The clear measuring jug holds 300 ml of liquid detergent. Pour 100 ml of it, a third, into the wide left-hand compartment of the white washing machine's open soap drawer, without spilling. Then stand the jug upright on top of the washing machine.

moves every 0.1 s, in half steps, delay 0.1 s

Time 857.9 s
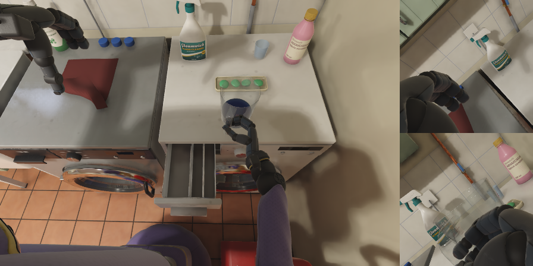C561 R516633327416514553553497585003t517533605i526552606m507552606e524602218 L444557316500600500499500400083t517511604i526408607m507408607e367524289

R496464493509500495500
R492452486511498495500
R481448461505492497500
R470450434496486499500e552476432
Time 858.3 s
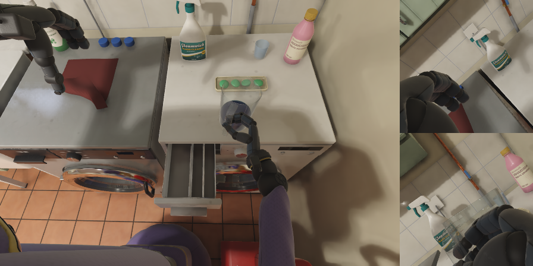C561 R515626325416513553552492585004t519533606i526553607m507553607e525602215 L444557316500600500499500400083t517511604i526408607m507408607e367524289

R463458417488482503500e565464425
R460464413485482504500e567456432
R459470416483480505500e566448443
R457472416481480505500e564440454
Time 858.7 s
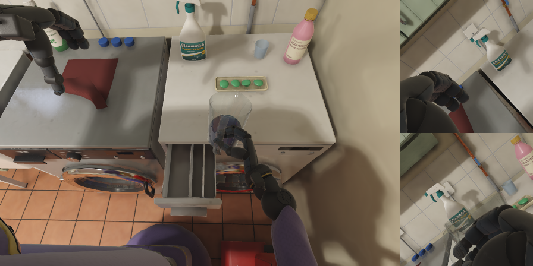C561 R507619307410517540541503591005t520533606i526553607m507553607e538595199 L444557316500600500499500400083t517511604i526408607m507408607e367524289

R455474415478480504500t500530485e563434465
R455478415478478504500e564428477
R456480421476480504500e564424493
R458482428474480503500e561422511
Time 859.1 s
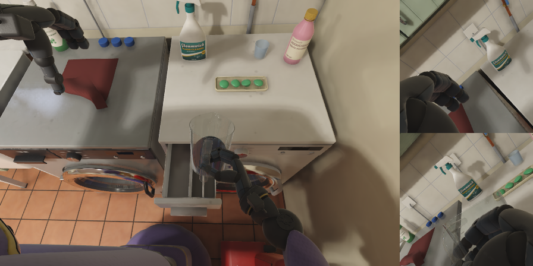C561 R498615289404519523526521594004t519533606i526553607m507553607e553580191 L444557316500600500499500400083t517511604i526408607m507408607e367524289

R458486435471482501500
R460490442471482501500
R463494454471484499500
R467496463473486499500
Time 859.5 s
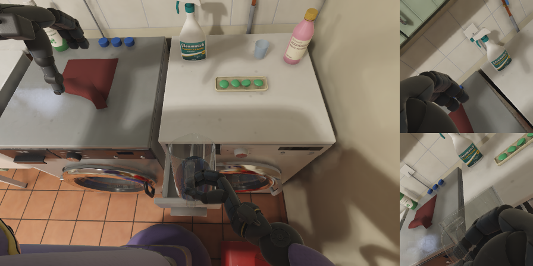C561 R489613275402520505514543589003t518534606i526553607m507553607e566563197 L444557316500600500499500400083t517511604i526408607m507408607e367524289

R474498472477490498500t501528485
R482500480483494498500
R486498485489494499500
R484498486489494499500
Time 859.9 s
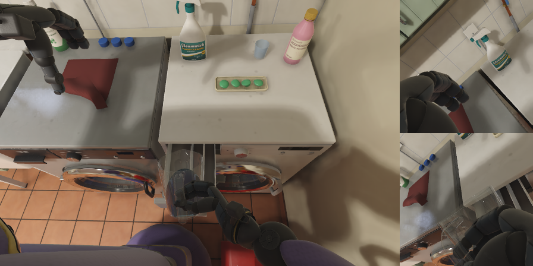C561 R485614270402522495509557581003t517534605i526553607m507553607e571552210 L444557316500600500499500400083t517511604i526408607m507408607e367524289

R484498486489494499500
R484498486489494499500
R486498487489496499500
R489498490491498498500
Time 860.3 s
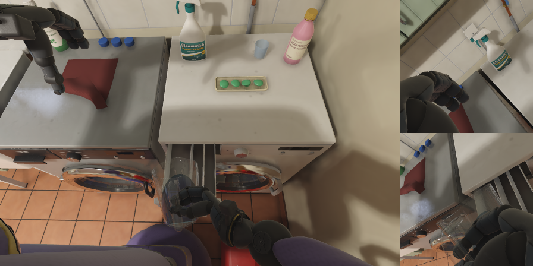C561 R482614267403521489505564576003t517534605i526553607m507553607e572548216 L444557316500600500499500400083t517511604i526408607m507408607e367524289

R490498492494498500500e499500511
R491496496498498499500
hold
hold
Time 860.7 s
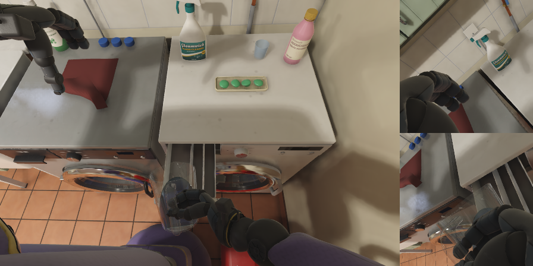C561 R481615265403521487505568573003t517534605i526553607m507553607e571547219 L444557316500600500499500400083t517511604i526408607m507408607e367524289

hold
R497496497502500499500
hold
R495492503496500499500
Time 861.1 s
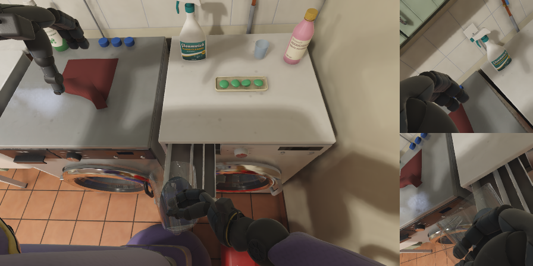C561 R481615265403521487505567574003t517534605i526553607m507553607e571547219 L444557316500600500499500400083t517511604i526408607m507408607e367524289

R493490512489500497500
R493490519486500495500
R491492521486502495500
R493492519484502496500
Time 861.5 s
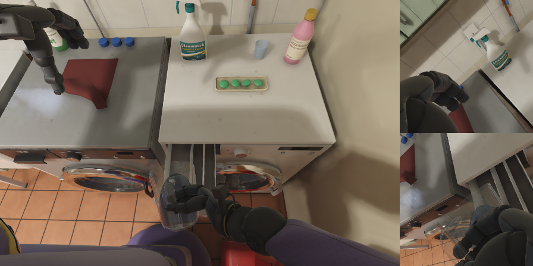C561 R480614268404522485506573568003t517534605i526553607m507553607e571547221 L444557316500600500499500400083t517511604i526408607m507408607e367524289

R493492519484500496500t502527486i500478488m500487494
R493492514489500497500
R496494509493500498500
R497496503496500499500
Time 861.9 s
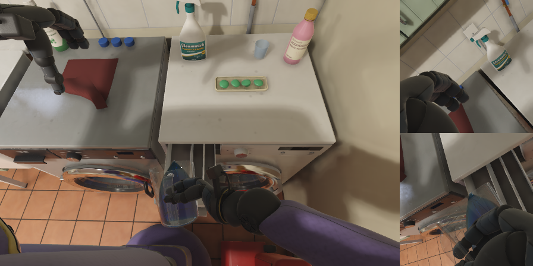C561 R479613272404523483509580560003t516534605i526553607m507553607e570548224 L444557316500600500499500400083t517511604i526408607m507408607e367524289

R496496501496500499500
R497496503
R497496505498500499500
R497496503496500499500
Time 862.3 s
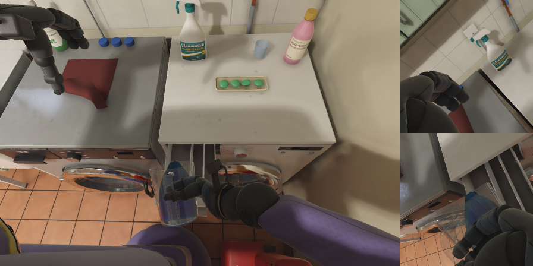C561 R479613273404523482509582557003t516534605i526553607m507553607e570549225 L444557316500600500499500400083t517511604i526408607m507408607e367524289

R497496503496500499500
R497498503496500499500
R497498505496500499500
R497496503496500499500e497498513
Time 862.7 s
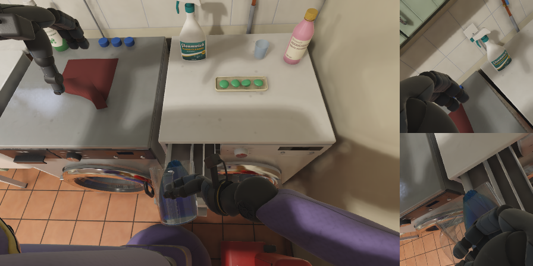C561 R479614274405523481509584554003t516534605i526553607m507553607e570549227 L444557316500600500499500400083t517511604i526408607m507408607e367524289

R497496503496500499500
R497496503496500499500
R497496503496500499500
R499496502
